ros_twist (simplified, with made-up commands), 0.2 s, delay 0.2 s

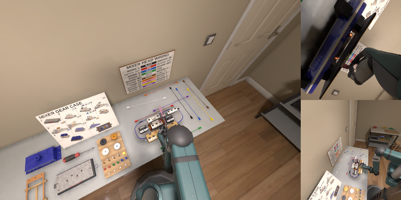R 104 498 125, 61 79 -7, -76 61 24, 0, tips 14 47 108, 18 55 110, 7 45 63. Base. Head 82 58. Camera -52 238 931, 7 53 -85, 99 -14 0

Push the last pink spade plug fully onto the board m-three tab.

twist: {linear: {x: 0.000, y: 0.000, z: 0.000}, angular: {x: 0.00, y: 0.00, z: 0.00}}
gripper: {position: 0.000}
thumb: {thumb_x: -0.001, thumb_y: -0.002, thumb_z: 0.005}
index: {index_x: 0.000, index_y: 0.000, index_z: 0.000}
middle: {middle_x: 0.000, middle_y: 0.000, middle_z: 0.000}
cmd_vel: {linear: {x: 0.000, y: 0.000}, angular: {z: 0.00}}
head: {pan: 0.00, tilt: 0.00}
